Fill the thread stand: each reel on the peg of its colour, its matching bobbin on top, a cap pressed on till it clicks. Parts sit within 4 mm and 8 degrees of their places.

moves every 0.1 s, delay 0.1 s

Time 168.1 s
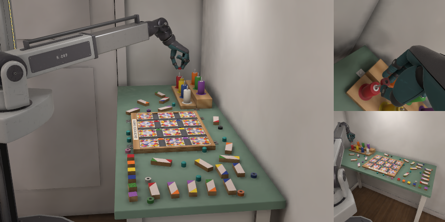C520 R515606716499600500595500530013t515533621i523561622m506560623r492529565l483530558e473559685

R501508498
R501508499
R501508499
R500508499
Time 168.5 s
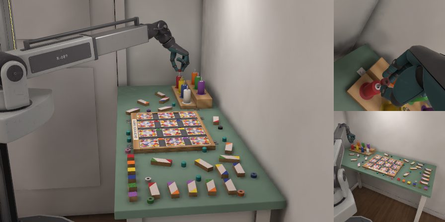C520 R515609716500600500595500530013t515533621i523561622m506560623r492529565l483530558e473561685

R500509498
R501509499
R501507499
R500505499
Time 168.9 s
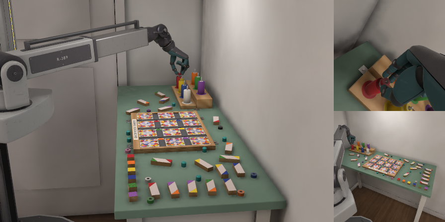C520 R515613716500600500595500530013t515533621i523561622m506560623r492529565l483530558e472565685

R500503499
hold
hold
Rt500503499i500499500m500498499r500500499l500500501
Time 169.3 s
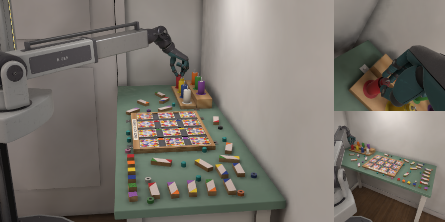C520 R515614716500600500595500530013t515533621i523561622m506560623r492529565l483530558e472566685

Rt500501500i500501500m500501500r500500501l501500500
Rt500499500r499500500l501500500
Ri500501500m500501500r500500499l501500500
Rt500499500i500501500m500501500r500500499
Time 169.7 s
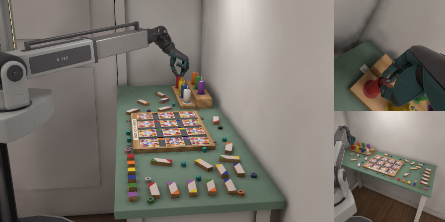C520 R515615716500600500595500530015t515532622i524562623m506561623r492529566l483530558e472566685

Rt500499500i500501500m500502500
Rt500495500i500505500m500506500r500500501l500500501
Rt500495500i500506500m500508500r500501506l500500506
Rm500506500r499501507l500500505
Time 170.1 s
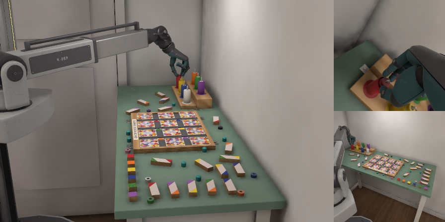C520 R515615716500600500595500530021t514529622i524565623m506564623r492529566l483530558e472566685

Rr499501504l500501509
Rr500501503
Rr500501503
Rr500501503l500502504
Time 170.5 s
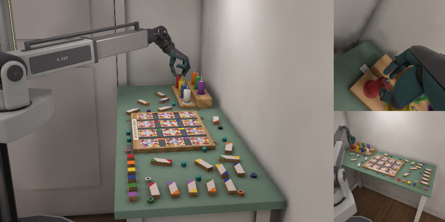C520 R515615716500600500595500530028t514526622i524569623m506569623r492530574l482531567e472566685

Rr500501503l500501502
Rl500501502
R501494499m500501500l500501502
R501485499r500500501
R498479492500502500500
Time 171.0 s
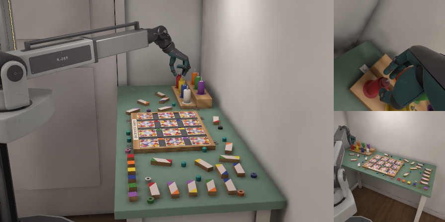C520 R515614716500600500595500530028t514526622i524569623m506569623r492531577l482532569e472566685

R492476479500507500500
R486481467500511500500
R482493460500513501500
R481503456500514501500
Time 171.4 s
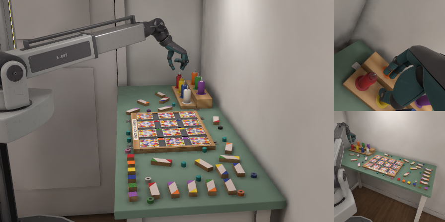C520 R511605708501600500598499521029t514526622i524569623m506570623r492531578l482533570e468558679

R481509454500514500500
R481511454499515500500
R481512455499515500500
R481512456500514500500
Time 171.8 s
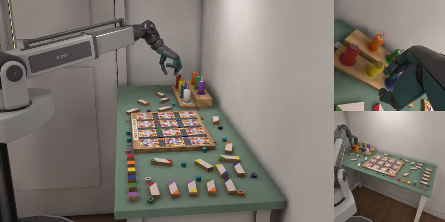C520 R502608686500600500600500496029t514526622i524569623m506570623r492531578l482533570e455562663

R481512456500514501500
R481513455499515501500
R481513455499515501500
R481513456499514500500
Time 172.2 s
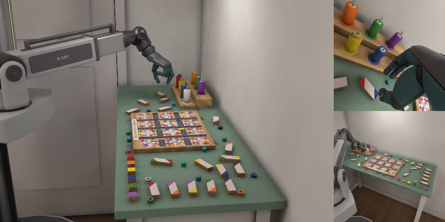C520 R493614667500600500597500475029t514526622i524569623m506570623r492531578l482533570e446567650

R481513455499514500500
R481514456500514501500
R482515457500514501500
R485515463499512500500
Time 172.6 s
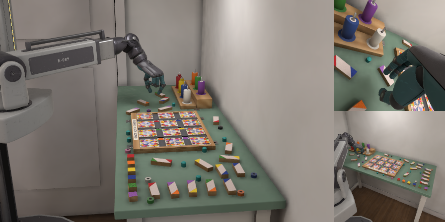C520 R484620647500600501589500455029t514526622i524569623m506570623r492531578l482533570e438572637

R489515474499509500500
R494512484499506501500
R498506493
hold
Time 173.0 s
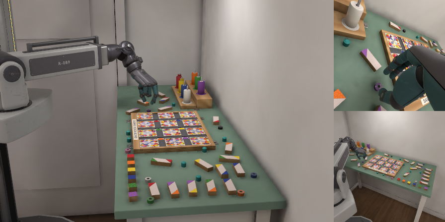C520 R480625638500600500583500444029t514526622i524569623m506570623r492531578l482533570e436576633

R500500499500500500500
hold
R501506499
R501516499
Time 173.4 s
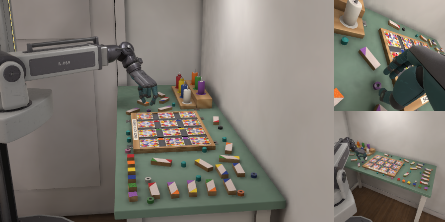C520 R480626637500600500583500444029t514526622i524569623m506570623r492531578l482533570e436577633

R501519499
R501516499
R501511499
hold
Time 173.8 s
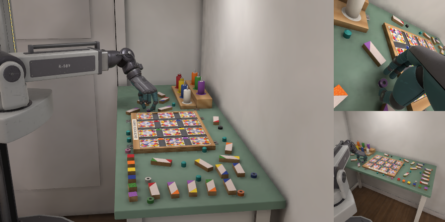C520 R480633637500600500583500444029t514526622i524569623m506570623r492531578l482533570e436582633

hold
hold
Rt501503501i500499501m500496500
Rt501504501i500497501m500495500
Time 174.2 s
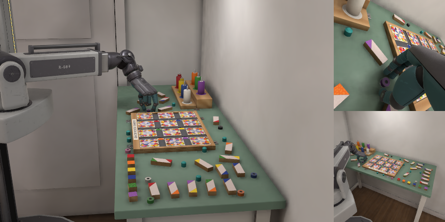C520 R480634637500600500583500444028t514526622i524569623m506569623r492531578l482533570e436582633

Rt501504500i500496500m500495500
Rt500505500i500493499m500495500
Rt500504499m500498499r500500499
Rt501508497i499494499m500497498r500499496l501499498
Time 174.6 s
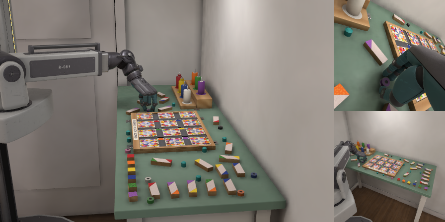C520 R480634637500600500583500444017t515532622i524563623m506563623r492531578l482533570e436582633

Rt500502500i500499500m500498500r499500500l500500501
Rt500502500m500498500l501500501
Rt500506498i499497499m500496499r500499498l501500499
Rm500497499r500499496l502499496
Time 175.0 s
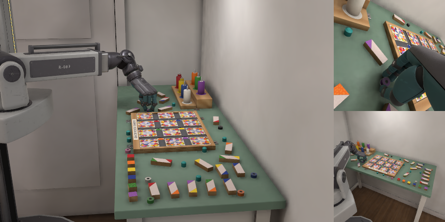C520 R480634637500600500583500444015t515532622i524562623m506562623r491531578l482532570e436582633

Rt501507498i499496499m500496499
Rr500499496l502499496
Rr500499496l501499496
Rr500499496
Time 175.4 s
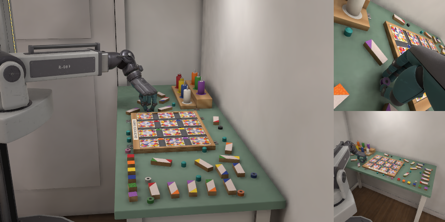C520 R480634637500600500583500444013t515533622i523562623m506562623r491530574l483531565e436582633

Rr500499496l501500497
R501495499t500506498r500499496l501500498
R501487499
R505476502500499500500r500500496l501501498
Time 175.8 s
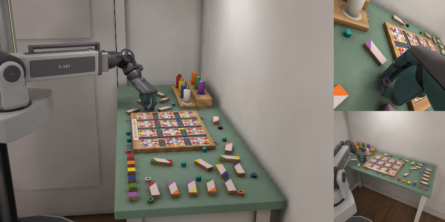C520 R480631637500600500583500444013t515533622i523562623m506562623r492529570l483530561e436580633

R513466506500498500500
R523463510500497500500
R532466515500495500500t501508497m500495498r500500497l500500499
R539471520501494500500t501509497i500496499r500500496
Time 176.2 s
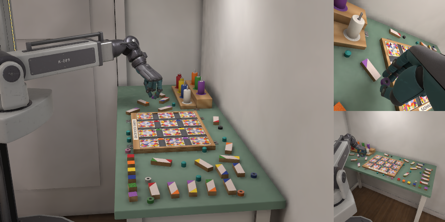C520 R487617641500600500585500448013t515533622i523562623m506562623r492529567l483531559e441571636

R543477521501493500500m500494498l500500499
R545480522500493500500i499495499r500500497
R546482522500493500500
R547483523500493499500l501500500
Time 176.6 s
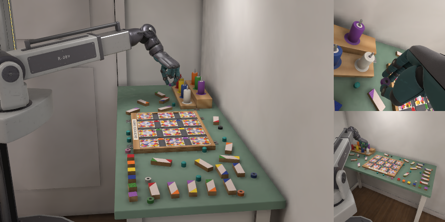C520 R509606653499600499591501458013t515534621i524561623m506561623r492529565l483531557e463559646

R546484522501493499500
R545485522501493499500t501508498i500496499m499495498
R545486522501493499500t501507498i500497499m499496498
R540490520501493499500t501506498l501500501
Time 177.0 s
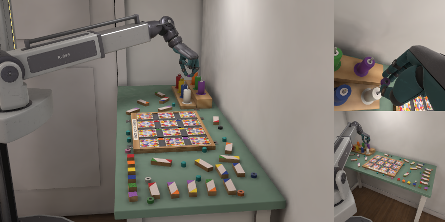C520 R529599663500600500595500468012t515534622i524561623m506561623r492529564l483531557e481553654

R532497515500495500500m500497499l501500502
R521501509500497500500t501507498
R508502503t500507498
Rt500506498l500500501
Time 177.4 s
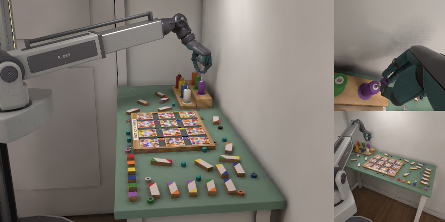C520 R538599668499600499596500473012t515534621i524562622m506561623r492529565l483531557e491552657

R500500499501500499500t500505499
Rr499501499l501500502
Rl501500502
R500501499r500501500
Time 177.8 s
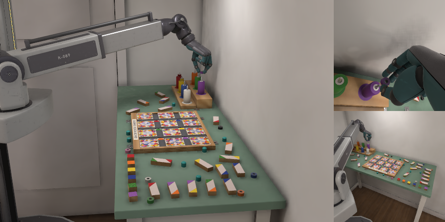C520 R538599668500600500596500473013t515534622i524562622m506561623r492529565l483531558e490553657

R499505499i499497500l501500502
R499508499t501504499m500498499r500500501l501500503
R500508499i499498500
R500508499t500503499i499499500r499500501l500500503
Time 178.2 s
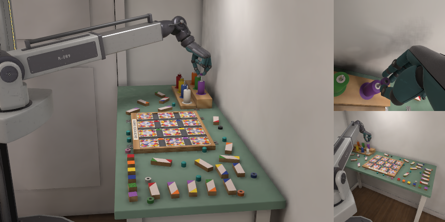C520 R538602668500600500596500473013t515533622i524562623m506561623r492529567l483531560e490555657

R500509498r499500501l500500503
R500509498t500503499i500499500m501499500r499500501l500501503
R501509499t500502499m501500500r500500502l501501504
R501508499i500499500r500500502l501501504
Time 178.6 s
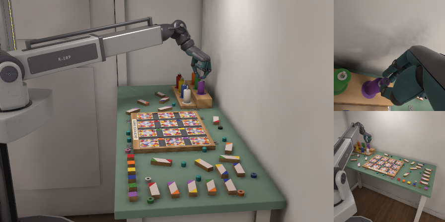C520 R538606668500600500596500473014t515533622i524562623m506561623r492529570l482531562e490559657

R500506499t500501500r500501503l501501504
R500504499i499500500l500501504
Rr500501502
Rl500500503
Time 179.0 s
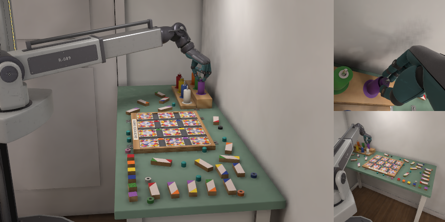C520 R538608668500600500596500473015t515532622i524562623m507561623r492531573l482532566e490561657

Rm500501500r500500501
hold
Rr500500501
Ri500499500m500499500
R500500499t501503499i500498500r500500499
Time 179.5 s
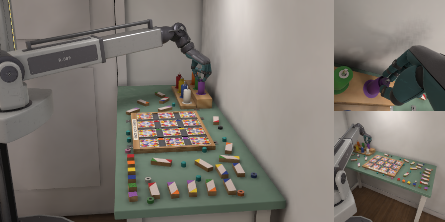C520 R538608668500600500596500473015t515532622i523563623m506562623r492531576l482531568e490561657

Rr500499498l501500499
Rr500499497
Rt500502499i500499500
hold
Rr500500499
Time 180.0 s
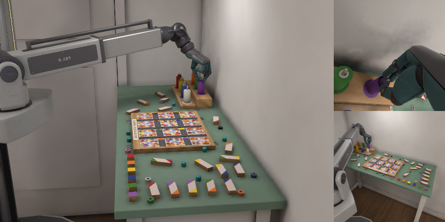C520 R538608668500600500596500473015t515533622i524563623m506562623r492530574l482531566e489561657

Rt500501500r499500500
Rt500500501i500501500m500501500r500500501
Rt500499500
Rt500499500i500502500m500502500
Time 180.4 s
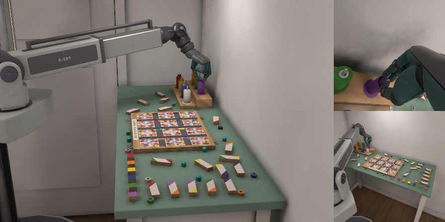C520 R538608668500600500596500473016t515532622i524563623m506562623r492530575l482531566e489561657

Rt500498500r500500499
Rt500497500i500503500m500503500
R500500499t500494500i500505500m500506500r500500501l500500501
Rt500495500i500505500m500505500r500501502l500501502
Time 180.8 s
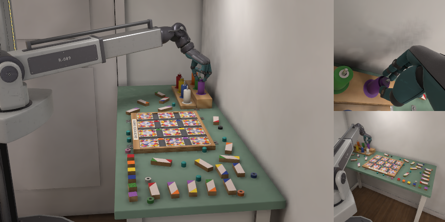C520 R538608668500600500596500473022t515529622i524566623m507566623r492530575l482531566e489561657

Ri500503500r499501503
Rl500501502
Rl500501502
hold
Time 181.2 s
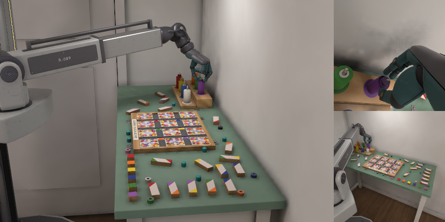C520 R538608668500600500596500473029t515526622i524569623m507569623r491531578l482532570e489561657

Rl500500502
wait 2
R501489499t500501500i500499500m500499500
R500479495
R499478480
R497484463500501500500
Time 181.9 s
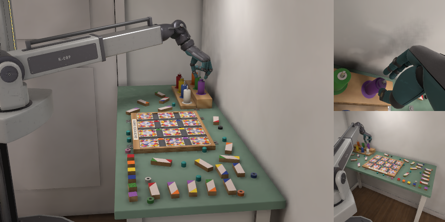C520 R537602666500600500596500473027t515526622i524569623m507568623r491531578l482532570e489555654

R496493453
R496500449500501500500
R495505447500502501500
R494507448
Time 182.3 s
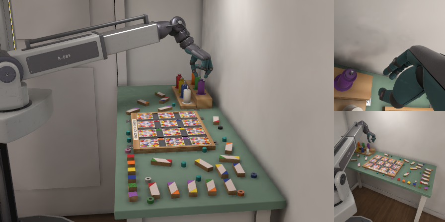C520 R536600646500600501596500471027t515527622i524568623m507568623r491531578l482532570e486554635

R494507448499501500500
R493507448499502500500
R492507449
R491507448500501500500
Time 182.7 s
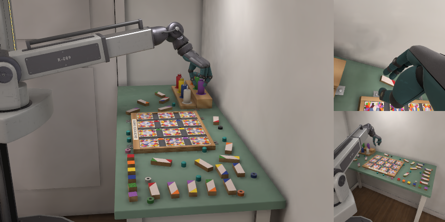C520 R532603623500600500595500469027t515527622i524568623m507568623r491531578l482532570e481558615

R491507448500501500500
R491507449500502500500
R490507449
R489506450499501500500
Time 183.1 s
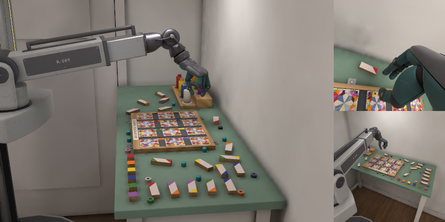C520 R528607600500600501594500467027t515527622i524568623m507568623r491531578l482532570e476560596

R488507449
R488507449500502500500
R488506449
R487506450
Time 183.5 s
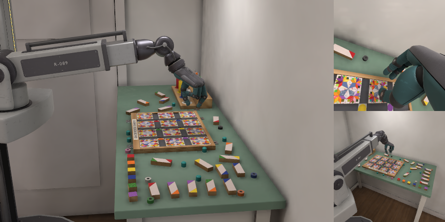C520 R523610578500600501594500465027t515527622i524568623m507568623r491531578l482532570e470563578

R485507450499501501500
R485507450499502501500
R485506450
R483506451500501500500
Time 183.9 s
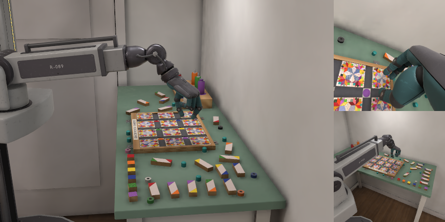C520 R517612558500600500593500464027t515527622i524568623m507568623r491531578l482532570e465565565

R482507451500502500500
R482507451
R482507452499501500500
R481507452499501500500
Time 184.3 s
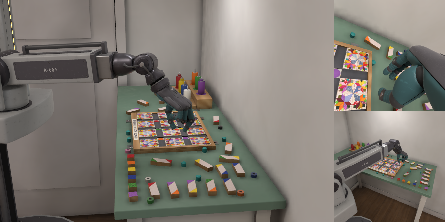C520 R508615534500600501593500462027t515527622i524568623m507568623r491531578l482532570e456568544

R480506452499502500500
R479507453
R478508454500501501500
R478508454500502501500
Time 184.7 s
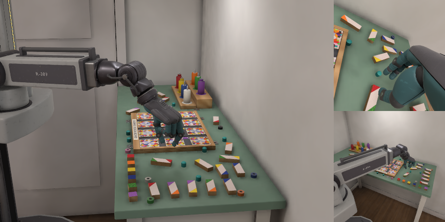C520 R499618513500600500592500461027t515527622i524568623m507568623r491531578l482532570e448571528

R477508455
R478510458499501500500
R482513467
R488513478
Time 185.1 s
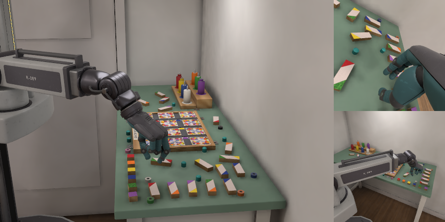C520 R489623494500600500591500459027t515527622i524568623m507568623r491531578l482532570e441574514

R495508489500501500500
R499503496
hold
hold
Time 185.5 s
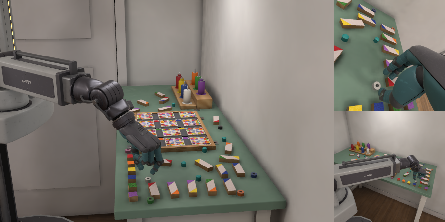C520 R487625489501600500591500458027t515527622i524568623m507568623r491531578l482532570e439576512

hold
hold
R501500501
hold
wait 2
